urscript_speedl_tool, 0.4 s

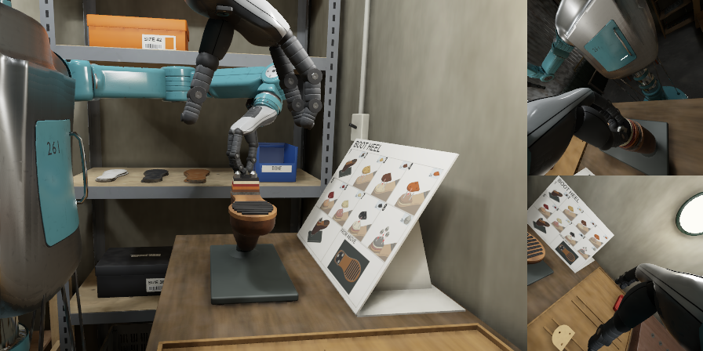R -15 -3 400, 0 100 0, 97 0 24, 96, tips 15 -12 123, 21 106 124, 4 106 125. L -40 110 848, 0 100 -1, 60 1 80, 16, tips 15 -31 125, 24 -62 126, 7 -62 126. Base. Camera 314, 0 15 99, 100 -2 0

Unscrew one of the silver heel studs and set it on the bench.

speedl(in_tool([0.000, 0.000, 0.000, 0.00, 0.00, 0.00]), a=5) # right
rq_move(0) # right
set_thumb([0.000, 0.000, 0.000]) # right
set_index([0.000, 0.000, 0.000]) # right
set_middle([0.000, 0.000, 0.000]) # right
speedl(in_tool([0.001, -0.001, 0.008, 0.01, 0.00, 0.25]), a=5) # left
rq_move(238) # left
set_thumb([0.000, 0.008, -0.002]) # left
set_index([-0.002, 0.014, 0.001]) # left
set_middle([0.000, 0.008, 0.000]) # left
set_base([0.000, 0.000, 0.000])
